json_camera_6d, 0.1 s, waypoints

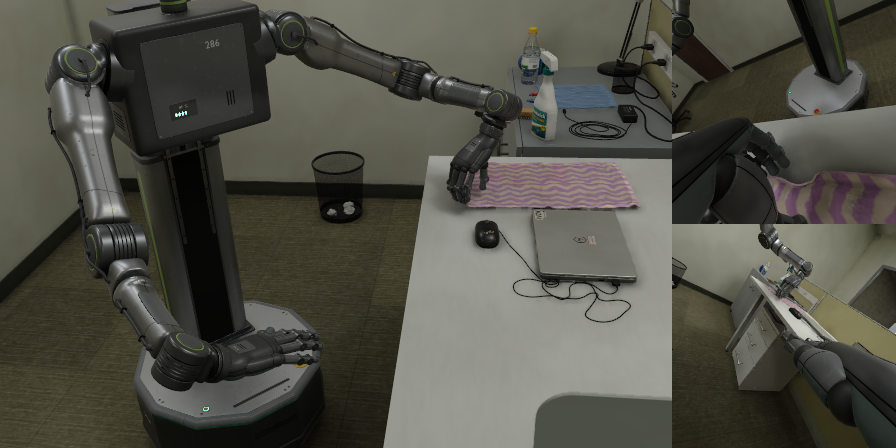R -126 304 1297, 28 72 63, 68 -61 40, 32, tips 66 123 89, 31 166 121, 5 179 124, -20 166 123, -44 137 112. L 368 -92 1861, 20 82 53, 89 -38 26, 60, tips 18 -17 148, 25 -95 149, 4 -94 149, -15 -95 144, -33 -98 130. Camera 1639, -6 -87 -49
{"right": {"position": [-0.126, 0.304, 1.297], "rotation": [-0.675, -0.318, 0.665, 0.682, -0.613, 0.399], "gripper": 0.032, "thumb": [0.066, 0.123, 0.089], "index": [0.031, 0.166, 0.121], "middle": [0.005, 0.179, 0.124], "ring": [-0.020, 0.166, 0.123], "little": [-0.044, 0.137, 0.112]}, "left": {"position": [0.368, -0.092, 1.861], "rotation": [-0.412, -0.423, 0.807, 0.890, -0.378, 0.257], "gripper": 0.060, "thumb": [0.018, -0.017, 0.148], "index": [0.025, -0.095, 0.149], "middle": [0.004, -0.094, 0.149], "ring": [-0.015, -0.095, 0.144], "little": [-0.033, -0.098, 0.130]}}

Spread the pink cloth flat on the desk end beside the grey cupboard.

{"right": {"position": [-0.126, 0.304, 1.297], "rotation": [-0.675, -0.318, 0.665, 0.681, -0.614, 0.398], "gripper": 0.032, "thumb": [0.066, 0.123, 0.089], "index": [0.031, 0.167, 0.120], "middle": [0.005, 0.179, 0.125], "ring": [-0.020, 0.166, 0.122], "little": [-0.044, 0.138, 0.111]}, "left": {"position": [0.365, -0.087, 1.861], "rotation": [-0.412, -0.423, 0.807, 0.897, -0.344, 0.278], "gripper": 0.060, "thumb": [0.018, -0.017, 0.148], "index": [0.025, -0.095, 0.149], "middle": [0.004, -0.095, 0.149], "ring": [-0.015, -0.095, 0.144], "little": [-0.033, -0.098, 0.130]}}
